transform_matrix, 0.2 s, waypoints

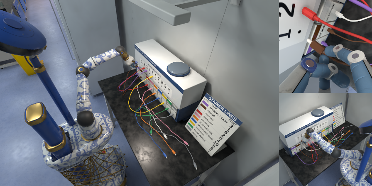R 599 335 1066, 50 12 -86, -86 12 -49, 15, tips 0 28 102, 8 2 145, -9 2 145. Base. Camera 114 -739 1892, 31 64 -70, 88 -47 -3
matrix: -0.045 -0.864 0.502 0.599 -0.986 0.119 0.115 0.335 -0.159 -0.490 -0.857 1.066; gripper: 0.015; thumb: 0.000 0.028 0.102; index: 0.008 0.002 0.145; middle: -0.009 0.002 0.145
base: 0.000 0.000 0.000

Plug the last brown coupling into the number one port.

matrix: -0.001 -0.866 0.501 0.619 -0.984 0.090 0.153 0.343 -0.177 -0.492 -0.852 1.056; gripper: 0.000; thumb: 0.000 0.028 0.101; index: -0.005 0.001 0.138; middle: 0.004 0.002 0.139
